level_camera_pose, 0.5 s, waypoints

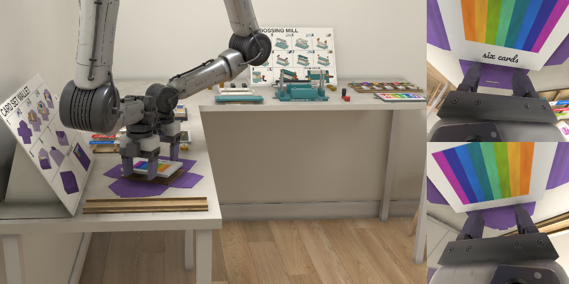R -190 545 1422, -1 100 -1, 94 0 -34, 60. L -141 546 1558, 0 100 1, -94 0 34, 60. Base. Camera 1384, 0 31 95, 100 -1 0
R453636605499600499594500466060 L465636640500600501406500534060 B500500500

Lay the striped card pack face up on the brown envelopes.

R453638607500600500594501466060 L465638639500600499406500534060
